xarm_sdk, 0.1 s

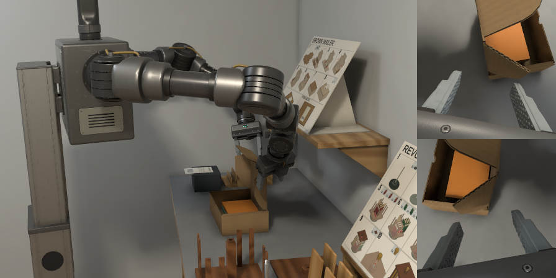R 551 -159 192, 8 57 -82, 97 14 19, 68. L 612 155 191, -14 -56 -82, -85 49 -19, 68. Base. Camera -111 -1597 711, 30 93 -23, 95 -31 -3
right.set_servo_cartesian([550.9, -159.2, 191.9, 166.8, -33.0, 105.5])
right.set_gripper_position(523)
left.set_servo_cartesian([611.7, 155.4, 191.4, -167.1, -33.0, -126.7])
left.set_gripper_position(527)
base.move(0.0, 0.0, 0.0)

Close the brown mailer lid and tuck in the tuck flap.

right.set_servo_cartesian([551.0, -157.7, 191.3, 166.8, -33.0, 105.5])
left.set_servo_cartesian([610.6, 155.2, 190.8, -166.7, -32.8, -126.7])
